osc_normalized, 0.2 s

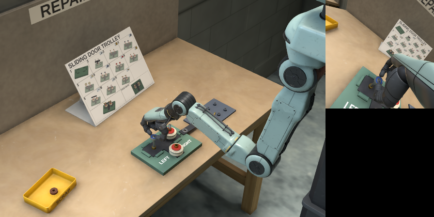R 600 66 83, 3 0 -100, 100 -2 3, 12, tips 22 34 130, 24 76 131, 8 53 81, -13 50 72. Base. Camera -397 1163 1390, 52 -59 -62, -75 -66 1

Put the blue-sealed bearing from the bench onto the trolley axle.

[0.003, 0.001, -0.123, 0.000, 0.000, 0.000, 0.86, 0.000, 0.000, 0.000, 0.000, 0.000, 0.000, 0.000, 0.000, 0.000, 0.000, 0.000, 0.000, 0.000, 0.000, 0.000]
